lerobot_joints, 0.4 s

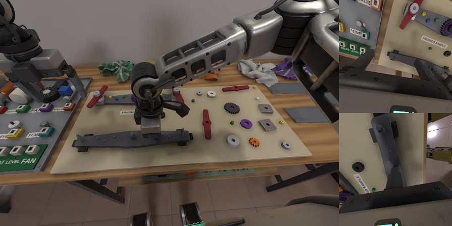R joints 101 14 -110 109 -85 70 8, 347 -4 896, -1 0 -100, -100 10 1, 0. L joints 97 53 -86 100 -84 99 -132, 450 250 1014, 0 0 -100, 0 -100 0, 110. Torso joints 398. Base. Head -10 49. Camera 116 -13 1268, 64 -11 -76, -17 -99 0
{"right_j1.pos": 100.8, "right_j2.pos": 13.9, "right_j3.pos": -110.0, "right_j4.pos": 108.9, "right_j5.pos": -84.9, "right_j6.pos": 70.4, "right_j7.pos": 7.8, "right_grip.pos": 0, "left_j1.pos": 96.9, "left_j2.pos": 52.8, "left_j3.pos": -85.8, "left_j4.pos": 99.9, "left_j5.pos": -84.1, "left_j6.pos": 98.8, "left_j7.pos": -132.2, "left_grip.pos": 100, "t1.pos": 398.5, "forward.pos": 0.0, "left.pos": 0.0, "turn_left.pos": 0.0, "pan.pos": -9.7, "tilt.pos": 49.4}

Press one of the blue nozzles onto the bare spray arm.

{"right_j1.pos": 99.0, "right_j2.pos": 13.3, "right_j3.pos": -111.4, "right_j4.pos": 107.9, "right_j5.pos": -86.8, "right_j6.pos": 69.1, "right_j7.pos": 7.9, "right_grip.pos": 0, "left_j1.pos": 96.8, "left_j2.pos": 52.6, "left_j3.pos": -85.8, "left_j4.pos": 99.5, "left_j5.pos": -84.2, "left_j6.pos": 98.7, "left_j7.pos": -132.5, "left_grip.pos": 100, "t1.pos": 398.2, "forward.pos": 0.0, "left.pos": 0.0, "turn_left.pos": 0.0, "pan.pos": -9.6, "tilt.pos": 49.4}
